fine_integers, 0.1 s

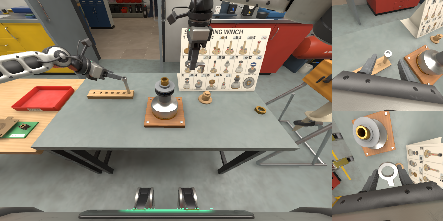R 543 -100 259, 0 0 -100, 100 -1 0, 51. L 599 254 166, 57 -48 -67, -65 -76 0, 58. Base. Head 0 50. Camera 117 0 470, 64 0 -77, 0 -100 0
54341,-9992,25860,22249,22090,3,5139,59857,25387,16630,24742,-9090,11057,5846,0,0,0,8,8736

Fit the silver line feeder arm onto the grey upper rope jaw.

52384,-5250,27353,22244,22106,-4,4143,59855,25401,16637,24739,-9089,11061,5846,-4,5,4,3,8731
